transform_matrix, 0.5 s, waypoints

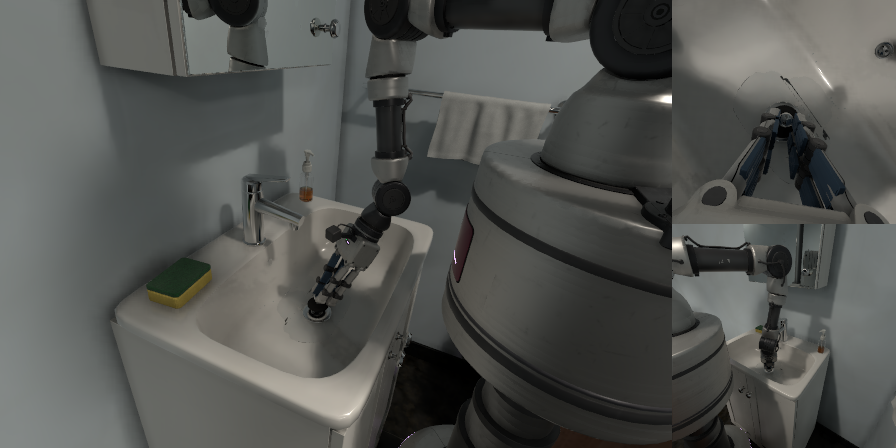R 407 -54 47, 35 32 -88, 68 -73 0, 19. Camera 172 514 549, 33 -82 -47, -91 -41 7
matrix: 0.644 0.683 0.346 0.407 0.602 -0.731 0.322 -0.054 0.473 0.001 -0.881 0.047; gripper: 0.019

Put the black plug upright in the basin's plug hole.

matrix: 0.651 0.673 0.350 0.408 0.594 -0.739 0.317 -0.054 0.472 0.001 -0.882 0.028; gripper: 0.000
